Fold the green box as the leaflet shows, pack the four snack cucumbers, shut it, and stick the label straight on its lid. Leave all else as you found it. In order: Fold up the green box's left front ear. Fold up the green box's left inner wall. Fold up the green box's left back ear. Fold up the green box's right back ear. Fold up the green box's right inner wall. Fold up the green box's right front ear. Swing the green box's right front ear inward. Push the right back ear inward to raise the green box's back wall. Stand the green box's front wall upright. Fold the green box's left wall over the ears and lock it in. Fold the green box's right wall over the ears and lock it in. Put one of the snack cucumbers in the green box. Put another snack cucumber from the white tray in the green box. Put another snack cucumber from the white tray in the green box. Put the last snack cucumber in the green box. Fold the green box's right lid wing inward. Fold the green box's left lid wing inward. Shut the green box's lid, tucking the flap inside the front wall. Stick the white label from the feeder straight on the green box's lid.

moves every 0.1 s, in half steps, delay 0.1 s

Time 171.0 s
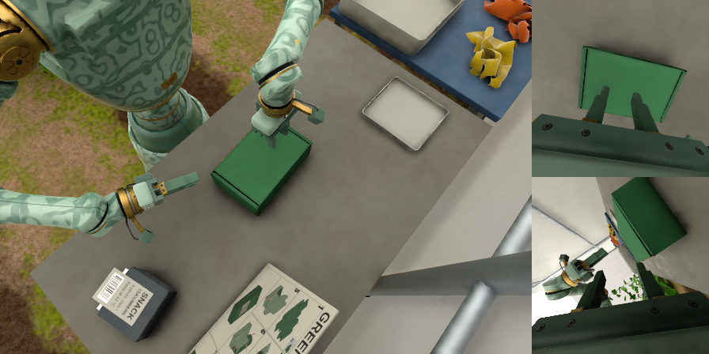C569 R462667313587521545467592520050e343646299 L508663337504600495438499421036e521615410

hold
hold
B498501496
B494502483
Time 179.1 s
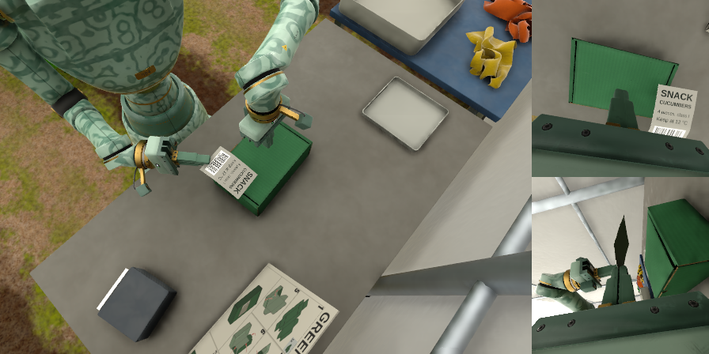C569 R474666327599501489499600500000e366683378 L503663334505600496438500421000e520613405

R563534555500504500500e512498499
R549530541500504500500e511498493
R529520524
hold
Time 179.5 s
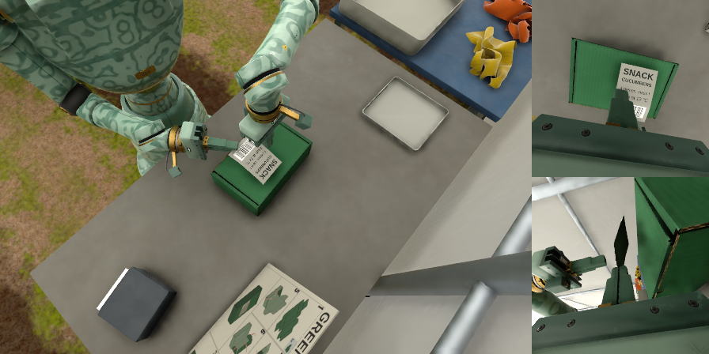C569 R487672338599501485499600500000e369682378 L503662334505600496438500421000e520613405

hold
hold
hold
hold
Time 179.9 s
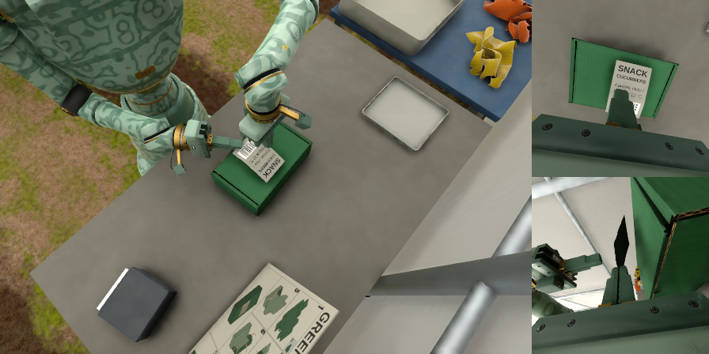C569 R488673338599501485499600500000e369682378 L502663334505600496438500421000e520613405

hold
R498500499
hold
hold
hold
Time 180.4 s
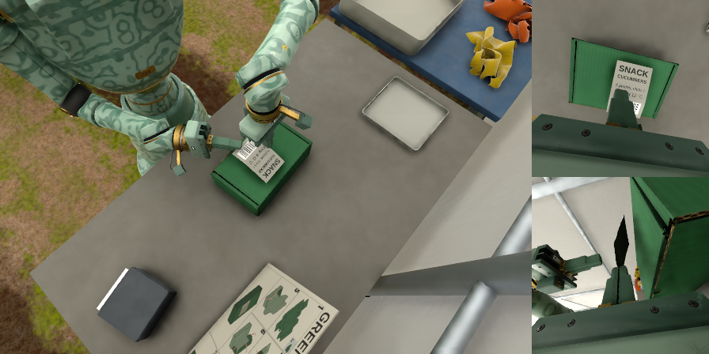C569 R487673338599501485499600501000e369682378 L502663334505600496438500421000e520613405

R498508500 L500524482
R496516501 L499548463498500500500
R498522499 L501558463
R500520498 L503556472
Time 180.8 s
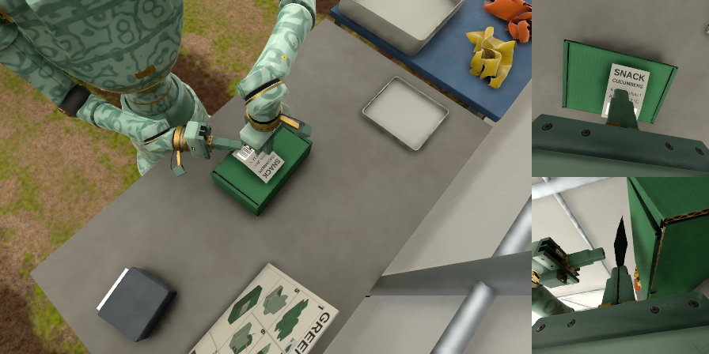C569 R487676338599501485499600501000e367683376 L503669329504600495439499421000e516618401

R500516500 L504554484
R500514498 L504552493
R500508500 L501542498
L500530500500502500500
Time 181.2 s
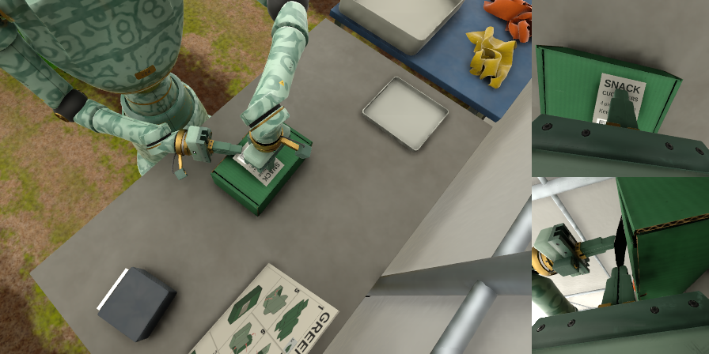C569 R487679337599501485499600500000e366683373 L504680325504600495439499421000e513623400

L498516500
R500498500
hold
hold
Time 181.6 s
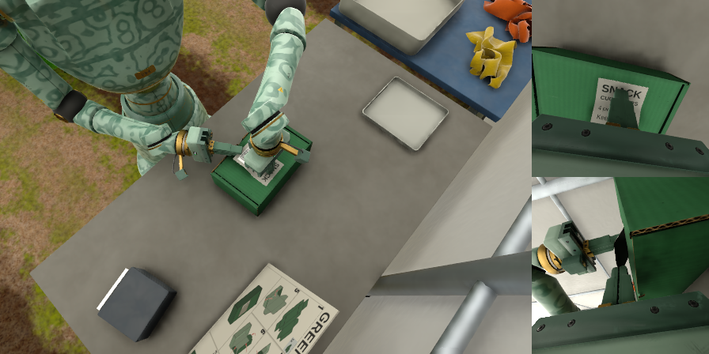C569 R487679337599501485499600501000e366683373 L504684325504600495438499422000e512625399

hold
R498498500498500500514
hold
hold
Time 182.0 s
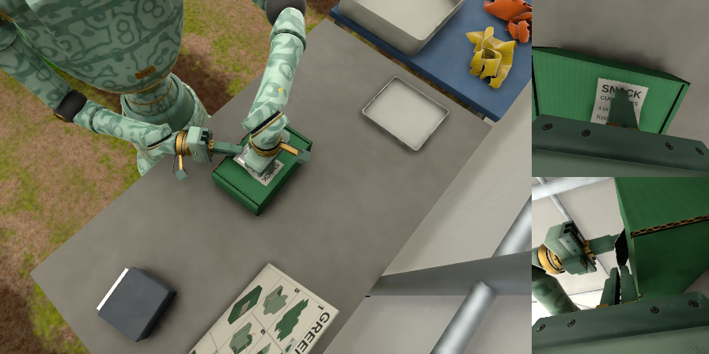C569 R487679337599501485499600500014e366683373 L504684325504600495438499422000e512625399

hold
R496502501
R482500509500498500500
R462496513
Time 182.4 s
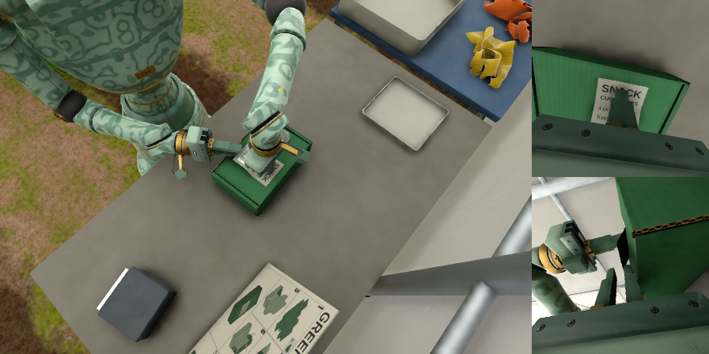C569 R487679338599501485499600500014e366683373 L504684325504600495438499422000e512625399

R442484508
R432470500 L499500502
R437458485 L492486508e506502507
R447448468 L481472515
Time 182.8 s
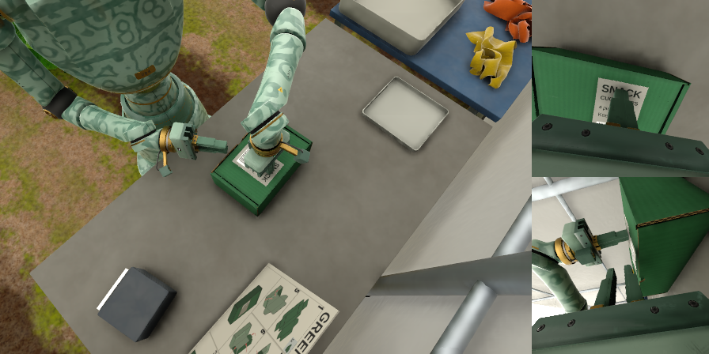C569 R474675338599502486498600500014e354683377 L503684326504600495438499422000e513625400

R455440458 L471478524
R460442456 L464496531
R477466473 L473518523
R492488492 L484526512
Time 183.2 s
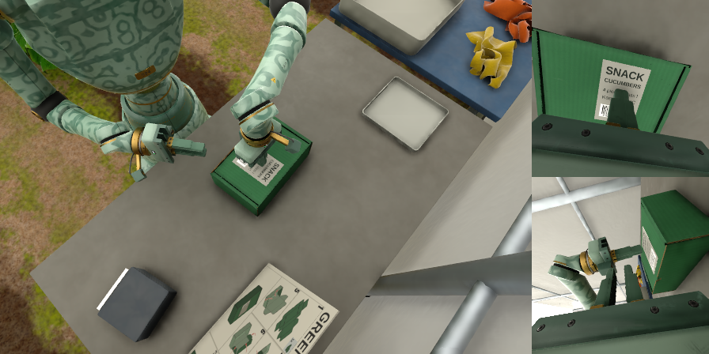C569 R464663329599501486499600500014e350683372 L497681331505600495438499422000e515625403

L488502511
L483476516
L471478524
L462498530
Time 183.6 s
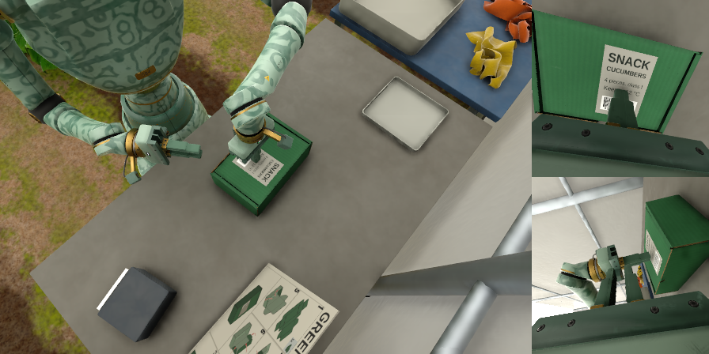C569 R464663329599501486499600500014e350683372 L493680334505600495438499422000e517624405

L473518523
L488524511
L495486503
R500498500 L498444500
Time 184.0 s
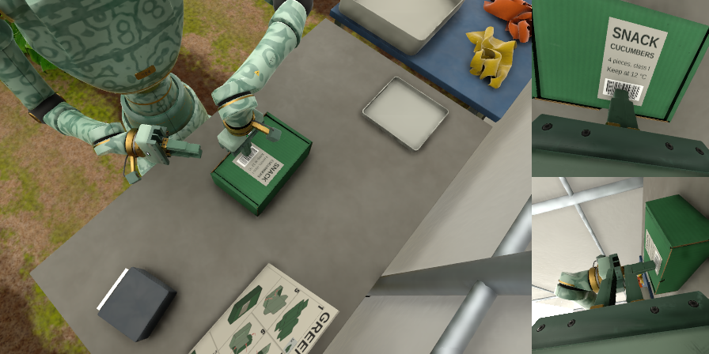C569 R464663329599501486499600500014e350683372 L488683338504600495438499422000e517625406

L500452500
L498482500
hold
hold
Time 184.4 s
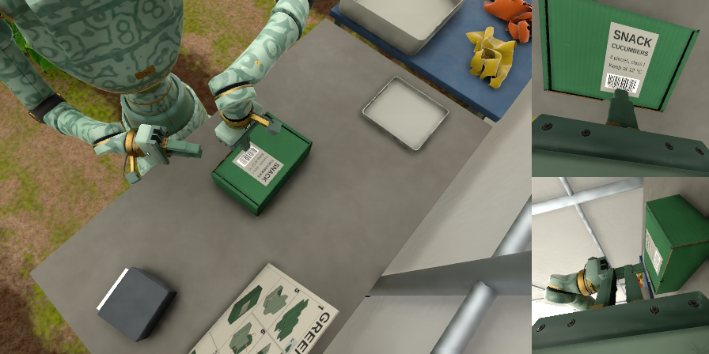C569 R464663329599501486499600500014e350683372 L488676338504600495438499422000e518621405

R467488473500500500540e474494480 L524486531498500499540
R432480443500500500540e443486452 L547472565495498497540
R422474435500500500539 L556466577495498495540
R427476438 L556468577497500495537
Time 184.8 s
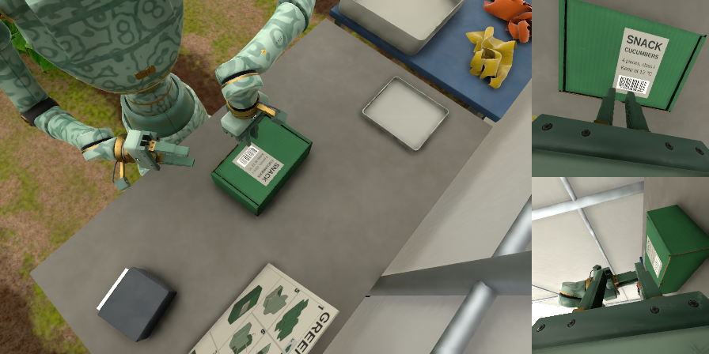C569 R455660320599501486499600500055e340680363 L495672346506600493438498421042e525618417

R455484462 L558474576499500494500
R486494487 L560480576499500496500
R500498500 L566494574498500499500
L569508572
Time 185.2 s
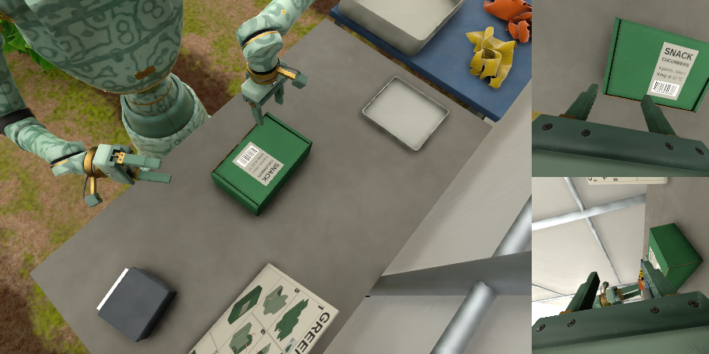C569 R447658313599501486499600500070e334678358 L505667361510599491438498421070e530615432

L569512572500500498500
L569512570
L569514570500498498500
L569512570500498498500
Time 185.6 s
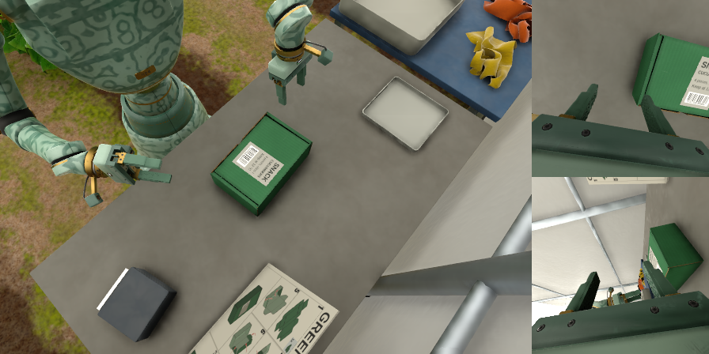C569 R447658313599501486499600500070e334678358 L522670378510599489438498421070e532615458

L569512570499500496500
L563512565
L541506539
L514502513
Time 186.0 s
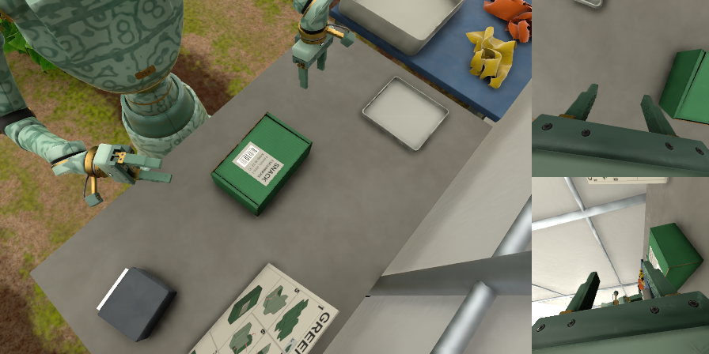C569 R447658314599501486499600500070e334678358 L536672393512599488438498421070e529613472

hold
hold
hold
hold
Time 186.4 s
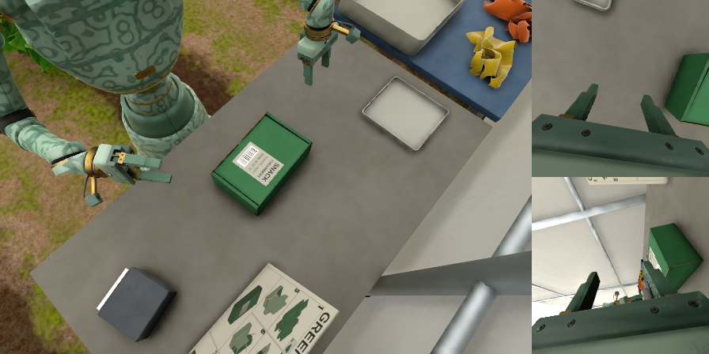C569 R447658313599501486499600500070e334678358 L537672393512599488438498421070e529613472

L500498500
hold
hold
hold
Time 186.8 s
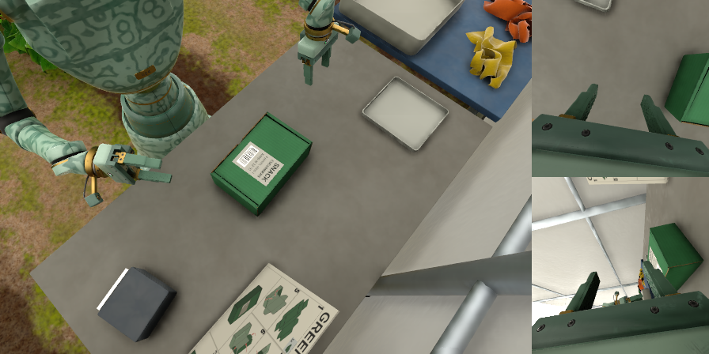C569 R447658314599501486499600500070e334678358 L537672393512599488438498421070e529613472

hold
hold
hold
hold
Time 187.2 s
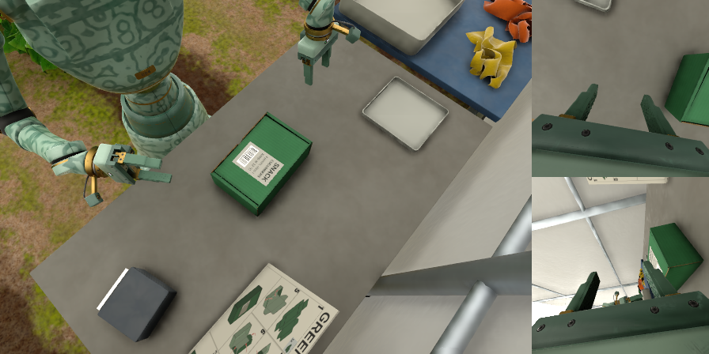C569 R447658314599501486499600500070e334678358 L537672393512599488438498421070e529613472

done
